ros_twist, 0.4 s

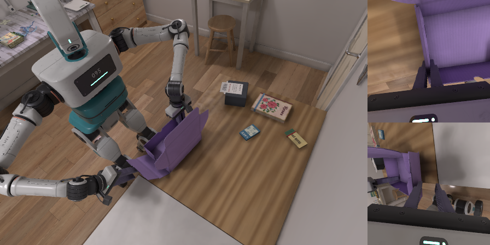R 453 -208 846, 10 69 -71, -28 -67 -69, 38. L 466 134 810, 0 0 -100, -13 -99 0, 9. Base. Camera 923 -352 1728, -40 44 -81, 82 56 -10

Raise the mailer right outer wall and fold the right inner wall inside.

right_twist: {linear: {x: 0.028, y: 0.136, z: 0.029}, angular: {x: 0.01, y: 0.00, z: 0.01}}
right_gripper: {position: 0.038}
left_twist: {linear: {x: 0.000, y: 0.000, z: 0.000}, angular: {x: 0.00, y: 0.00, z: 0.00}}
left_gripper: {position: 0.006}
cmd_vel: {linear: {x: 0.000, y: 0.000}, angular: {z: 0.000}}
